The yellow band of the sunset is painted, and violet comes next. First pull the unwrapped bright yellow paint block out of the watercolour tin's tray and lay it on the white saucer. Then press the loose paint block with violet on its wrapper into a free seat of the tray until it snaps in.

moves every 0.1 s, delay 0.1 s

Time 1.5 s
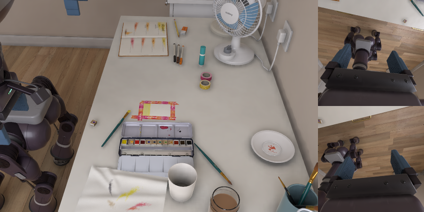C542 R418629373501600500494500400094e335594350 L437612488500600499494499400094e464585568

hold
Re500504500
Re500511500
Re502517501
Re502518501
R502501500500500500470e504517501
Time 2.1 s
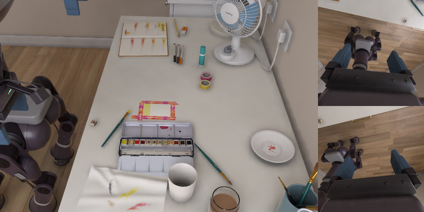C542 R418629373501600500494500400094e336599351 L437612488500600499494499400094e464586568

R506503502e510513501
R513507506e515505498
R524513511e525493495
R535521514e536486494
R543522516500499500500e544481495
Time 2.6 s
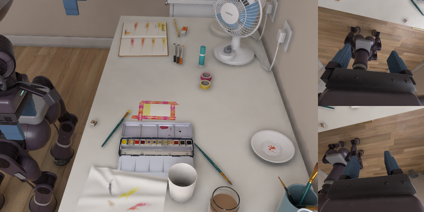C542 R427635377500600501494501400064e346600349 L437612488499600499494499400094e464586568

R540520517e546477497
R535519516e543481499
R536519514e539493501
R534519512500500500500e536503502
R533517513e537517505
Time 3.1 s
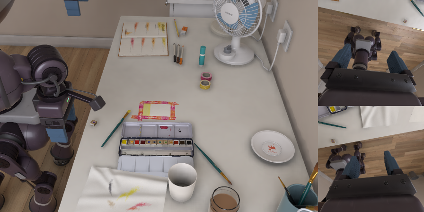C542 R446645385500600500496500400064e367593349 L437612488500600499494499400094e464585568

R535519514
R540523517500499499500
R544526518
R547526520
R549526521500499500500
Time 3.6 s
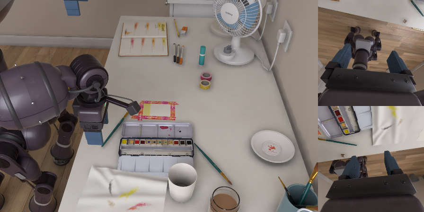C542 R466656394500600500497500400064e388611356 L437612488500600499494499400094e464585568

R548527520
R544527518
R537525516
R528521512
R520517508
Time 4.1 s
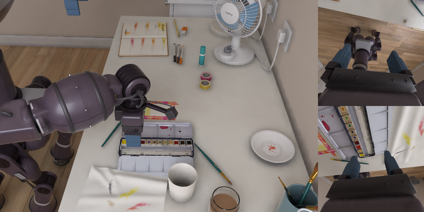C542 R486669403499600500498500400064e406624369 L437612488500600499494499400094e464585568

R512512504
R506507503
R503503501
hold
hold
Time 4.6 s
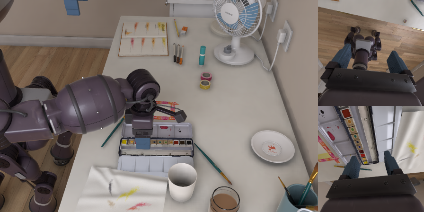C542 R490672404500600500498500400064e409626372 L437612488500600499494499400094e464585568

hold
R498505502501499500500
R498509504
R497512505500499500500
R499510504500499499500
R499507503
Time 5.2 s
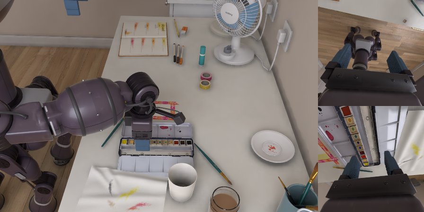C542 R489676406500600500499500400064e408628372 L437612488500600499494499400094e464585568

hold
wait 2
R499501500500500500460
R499503500500500500460
R500507500500500500460
R500509500
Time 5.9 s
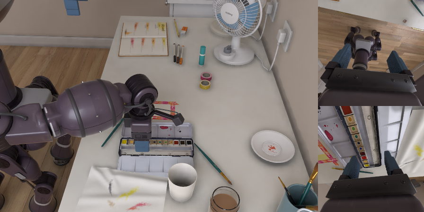C542 R489678406501600500500500400062e408629372 L437612488500600499494499400094e464585568

R499510500499499501460
R499509500499499501469
R500509501
R500510501
R500510501
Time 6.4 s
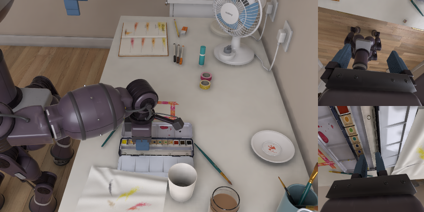C542 R488683406499600500501500400010e408630374 L437612488500600499494499400094e464585568

R500510500
R500510500
R500510500
R500508500
R500506500
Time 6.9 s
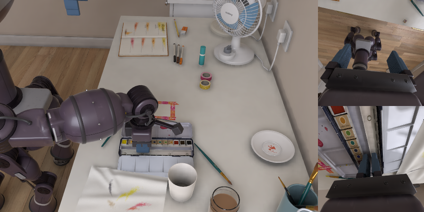C542 R488688406499600500501500400008e408633375 L437612488500600499494499400094e464585568

hold
hold
hold
R500501500500500500492
hold
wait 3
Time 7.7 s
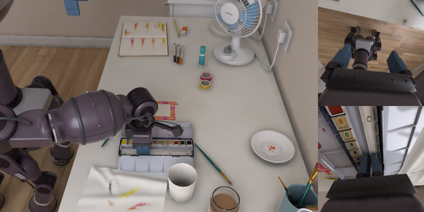C542 R488688406500600500501500400001e408633375 L437612488500600499494499400094e464585568

hold
R500499500500500502500
R500496500500500504500
R499494500500500505500
R497493500500500506500
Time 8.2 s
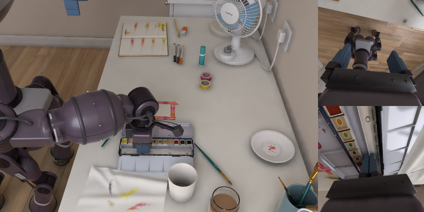C542 R488687406497600500500500400000e409632375 L437612488500600499494499400094e464585568

R495494500
R492497500
R492500500
R495502500500500499500
R498503500500500499512
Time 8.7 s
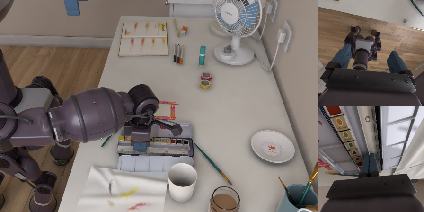C542 R485686406493600500500500400000e408632374 L437612488500600499494499400094e464585568

hold
hold
hold
hold
hold
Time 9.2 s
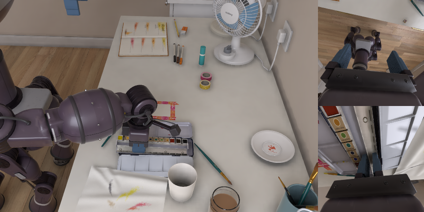C542 R485686406494600500500500400011e407632374 L437612488500600499494499400094e464585568

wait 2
R500497500
R500493500
R500487500
R499485501500502499513
R498488502501507498500
R496494502503513497500
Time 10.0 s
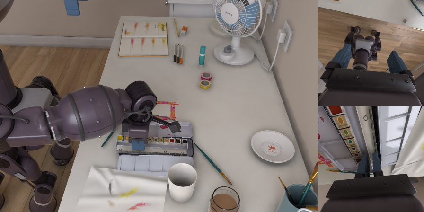C542 R485682406494600500499500400012e407630373 L437612488500600499494499400094e464585568

R494498502503517496500
R493499502503519495500
R493499503503519495500
R494499502504520495500
R494499502504520495500e486504494
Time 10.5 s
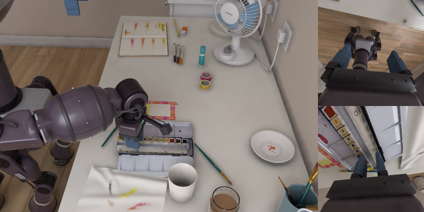C542 R482680408503600506469506405025e400633370 L437612488500600499494499400094e464585568

R494500502503519495500
R494500503503519495500
R493500503503519496500
R493499502504519496500
R494499502504519495500
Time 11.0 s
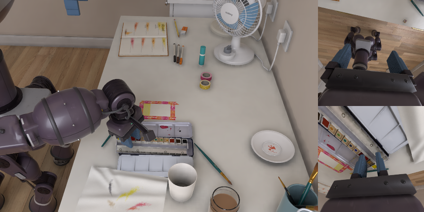C542 R479680409513599509440515422025e393636368 L437612488500600499494499400094e464585568

R494500502503520495500
R494499502503520495500
R494499502503519495500
R494500502503519495500
R494500502503519495500
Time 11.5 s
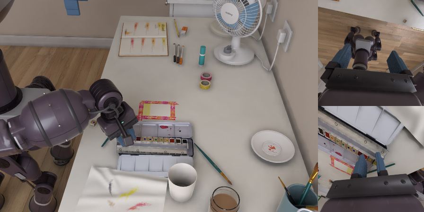C542 R476679409525596509419526448025e385640368 L437612488500600499494499400094e464585568

R493499502504519495500
R493499501504519495500
R493500501503520496500
R494500501503519496500
R494500501503518495500
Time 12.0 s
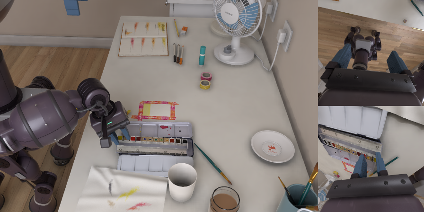C542 R472679410535594504408535480025e378646370 L437612488500600499494499400094e464585568

R495502501502515496500
R496505501501511497500
R499507500501506499500
R499508500
hold
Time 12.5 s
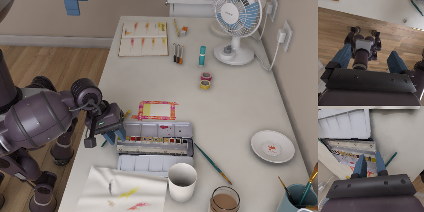C542 R470680410540592500408540499025e375650373 L437612488500600499494499400094e464585568

R500502500500500500500
hold
R500500500
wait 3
R500501503
R500501506
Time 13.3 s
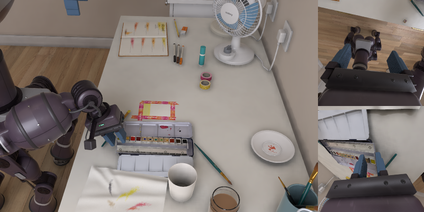C542 R470681411540592500408540499025e375651373 L437612488500600499494499400094e464585568

R500502512500501499500
R500503514
R500504515
R500504511
R500505507500501500500
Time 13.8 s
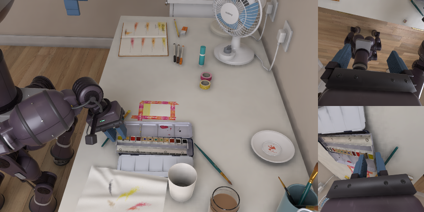C542 R470683417540591500409540500025e376654376 L437612488500600499494499400094e464585568

R500506503
R500505500e500499499
R500504500
hold
hold
